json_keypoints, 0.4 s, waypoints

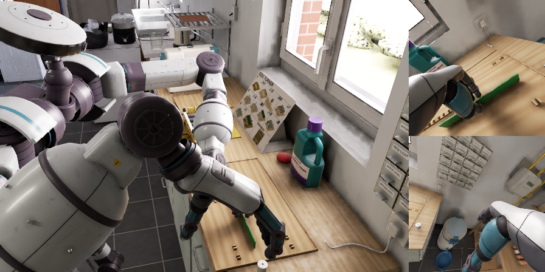R 622 -423 478, 0 0 -100, 100 0 0, 119, tips 21 -14 152, 30 130 154, 6 130 155. L 638 89 44, 1 0 -100, -94 -35 -1, 16, tips 22 -40 154, 30 -76 155, 6 -76 154. Base. Camera 644 -823 922, -14 84 -52, 99 17 1
{"right": {"points": [622.0, -423.5, 598.4, 552.4, -423.2, 478.5, 691.4, -423.1, 478.3], "thumb": [21.3, -13.5, 151.9], "index": [29.9, 129.6, 153.6], "middle": [5.8, 130.3, 154.5]}, "left": {"points": [636.5, 89.3, 164.4, 620.9, 83.2, 44.2, 654.5, 95.7, 44.5], "thumb": [21.6, -40.0, 153.5], "index": [30.2, -76.1, 154.7], "middle": [6.0, -76.5, 154.3]}, "base": [0.0, 0.0, 0.000]}

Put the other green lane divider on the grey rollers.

{"right": {"points": [621.1, -423.8, 599.1, 551.5, -423.9, 479.2, 690.5, -423.9, 479.1], "thumb": [21.3, -13.4, 152.0], "index": [30.0, 129.5, 153.6], "middle": [5.7, 130.2, 154.5]}, "left": {"points": [636.3, 89.1, 164.5, 626.6, 85.2, 44.4, 648.7, 93.4, 44.6], "thumb": [21.6, -47.5, 153.6], "index": [30.2, -69.5, 154.8], "middle": [6.0, -71.5, 154.3]}, "base": [-1.0, 0.2, 0.001]}
